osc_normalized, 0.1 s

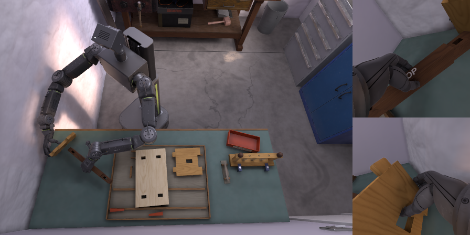R 698 0 95, -3 75 -66, 100 6 2, 71, tips 9 -2 104, 18 81 105, 4 82 105, -10 83 102, -24 78 91. L 631 222 96, 1 -17 -99, -100 1 -1, 21, tips 14 -21 105, 18 -56 106, 3 -55 105, -10 -54 102, -23 -53 91. Base. Camera 509 748 1306, -36 -24 -90, -63 77 5

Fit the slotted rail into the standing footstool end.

[0.000, 0.036, 0.000, 0.101, 0.001, 0.006, -0.39, 0.007, -0.001, 0.000, 0.000, 0.000, 0.000, 0.000, 0.000, 0.000, 0.000, 0.000, 0.000, 0.000, 0.000, 0.000, -0.008, 0.041, -0.005, -0.041, -0.014, 0.008, 0.84, 0.000, 0.000, 0.000, 0.000, 0.000, 0.000, 0.000, 0.000, 0.000, 0.000, 0.000, 0.000, 0.000, 0.000, 0.000, 0.000, 0.000, 0.000]
